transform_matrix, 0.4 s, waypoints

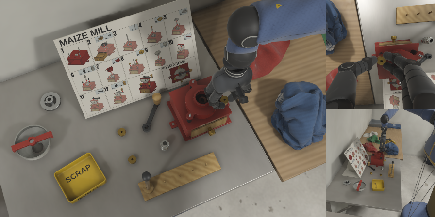R 586 -334 142, -1 1 -100, 27 96 0, 14, tips 0 -20 176, 15 16 177, -15 17 177. Base. Camera 249 67 1213, 35 -19 -92, -50 -86 -1
matrix: -0.964 0.265 -0.010 0.586 0.265 0.964 0.005 -0.334 0.011 0.003 -1.000 0.142; gripper: 0.014; thumb: 0.000 -0.020 0.176; index: 0.015 0.016 0.177; middle: -0.015 0.017 0.177
base: 0.000 0.000 0.000

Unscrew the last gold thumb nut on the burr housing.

matrix: -0.860 -0.510 -0.002 0.589 -0.510 0.860 0.003 -0.334 0.000 0.004 -1.000 0.142; gripper: 0.000; thumb: 0.000 -0.009 0.171; index: 0.015 0.009 0.175; middle: -0.015 0.010 0.175
